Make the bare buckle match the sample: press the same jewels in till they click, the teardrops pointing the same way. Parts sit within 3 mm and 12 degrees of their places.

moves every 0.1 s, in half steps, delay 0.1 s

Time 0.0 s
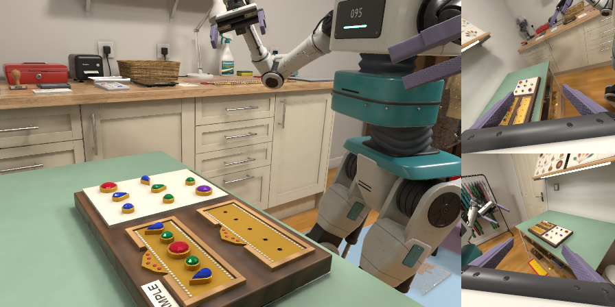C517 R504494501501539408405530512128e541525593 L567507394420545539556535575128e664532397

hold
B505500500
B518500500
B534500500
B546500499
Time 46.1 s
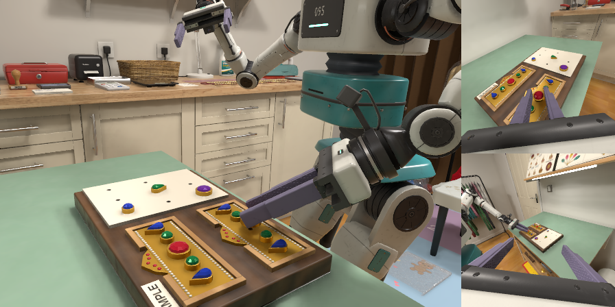C517 R479494495501539408405530512128e517525587 L507560368420556521525500597030e607462351

L501518498
L502518501
L503522499
hold
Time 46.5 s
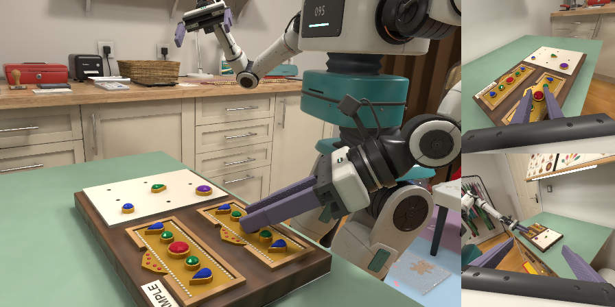C517 R479494495501538408405530512128e517525587 L507562368419554521525501597030e607466350

L502512501
L502504501
L502496501
L502490501
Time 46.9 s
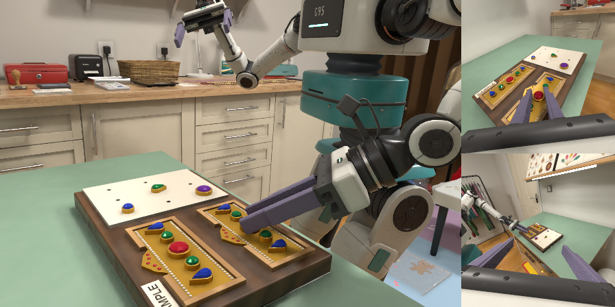C517 R479494495501539408405530512128e517525587 L507562368419555521525500597030e607465350

L500490500
hold
hold
L500498500
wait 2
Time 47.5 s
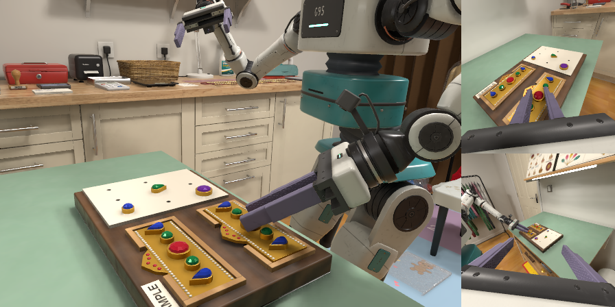C517 R479494495501539408405530512128e517525587 L507561368420556521525500597030e607464350

L500504500
L500508500500500500510
L500506500500500500508
hold
hold
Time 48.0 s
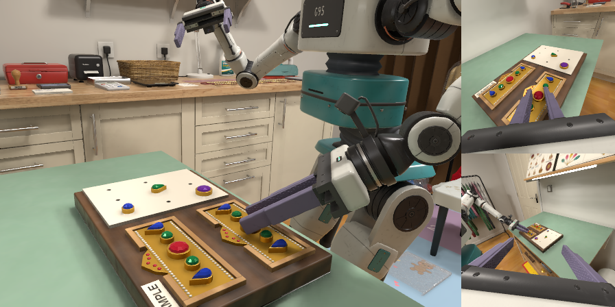C517 R479494495501539408405530512128e517525587 L507562368420556521525500597030e607465350

hold
hold
hold
hold
L500486500
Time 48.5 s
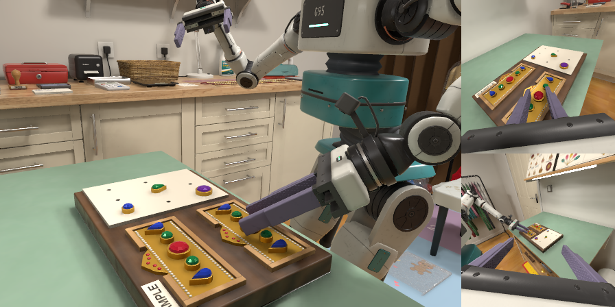C517 R479494495501539408405530512128e517525587 L507562368420556521525500597038e607465350

L502470501500500500540
L510458502500500500540
L523450502500500500540
L546440503500500500540
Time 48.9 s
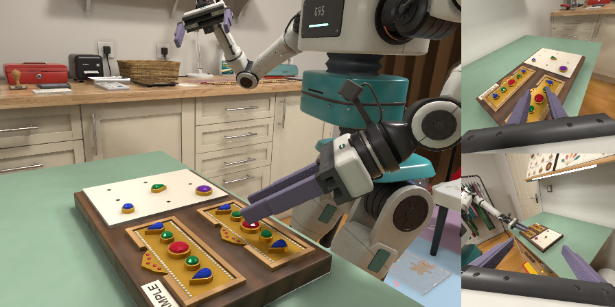C517 R479494495501539408405530512128e517525587 L508556368420556521525500597038e607458352

L571432506502500501538
L589436509
L593448510
L574464509
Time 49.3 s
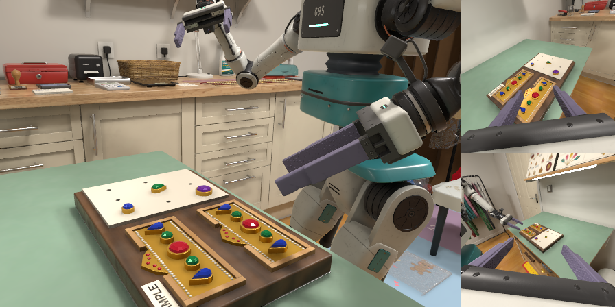C517 R479494495501538408405530512128e517525587 L522543369420556520525500597080e608437363

L551476507
L528490505
L510498502500500500500
hold
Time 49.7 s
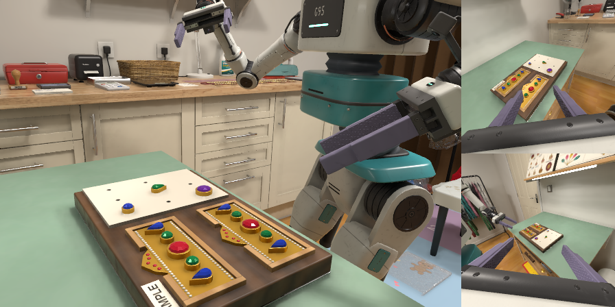C517 R479494495501538408405530512128e517525587 L534537371420556521525500597080e608428371

hold
hold
hold
hold
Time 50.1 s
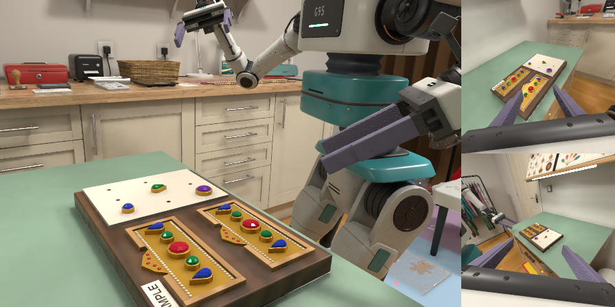C517 R479494495501539408405530512128e517525587 L535537371420556520525500597080e609428371

hold
hold
hold
hold
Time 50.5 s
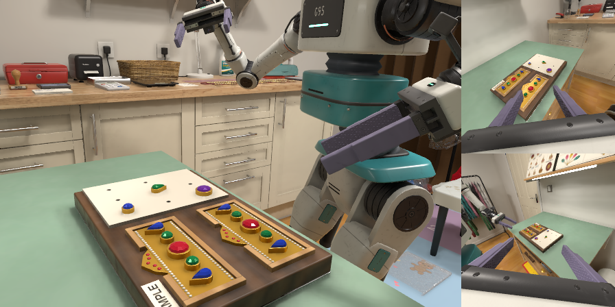C517 R479494495501539408405530512128e517525587 L535537371420556521525500597080e608428371

done
